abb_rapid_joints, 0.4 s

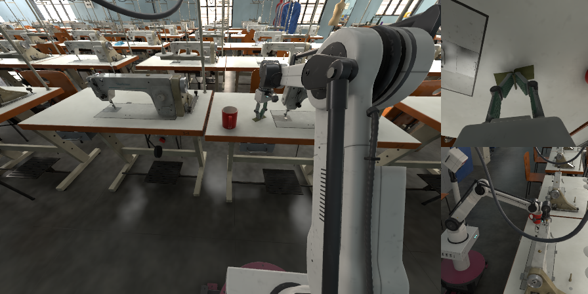R joints -3 41 108 0 90 -30, 817 35 771, 0 0 -100, -54 84 0, 3. Torso joints 32. Base. Camera 63 206 1214, 73 5 -68, 7 -100 0
MoveAbsJ [-2.6,41.1,107.5,-0.1,89.9,-30.0], vmax, fine, tool0;
g_MoveTo 2.9;
Set_torso [32.1];
Set_base [0.0,0.0,0.0];

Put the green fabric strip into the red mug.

MoveAbsJ [-2.6,39.8,103.6,-0.1,89.9,-30.0], vmax, fine, tool0;
g_MoveTo 0.0;
